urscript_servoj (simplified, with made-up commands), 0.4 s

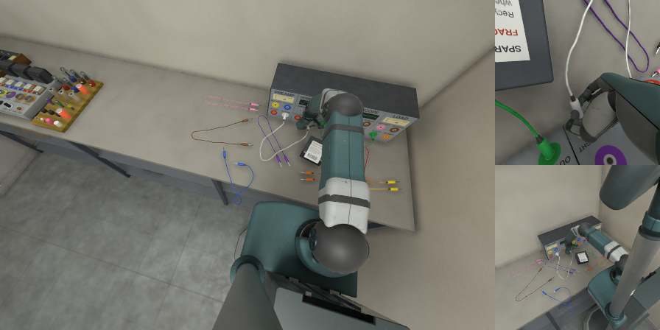R joints -5 77 64 23 -108, 708 19 891, 43 -54 -72, -14 75 -64, 3, tips 18 33 106, 18 58 107, 6 46 62. Torso joints 850. Base. Camera -2 189 1778, 40 11 -91, 26 -96 0
servoj([-0.0854, 1.3443, 1.1228, 0.4087, -1.8801])
rq_move(246)
set_thumb([0.018, 0.033, 0.106])
set_index([0.018, 0.058, 0.107])
set_middle([0.006, 0.046, 0.062])
set_torso([0.850])
set_base([0.000, 0.000, 0.0000])

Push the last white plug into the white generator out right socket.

servoj([-0.0840, 1.3694, 1.0657, 0.4420, -1.8820])
rq_move(255)
set_thumb([0.019, 0.041, 0.103])
set_index([0.020, 0.050, 0.103])
set_base([0.000, 0.000, -0.0004])
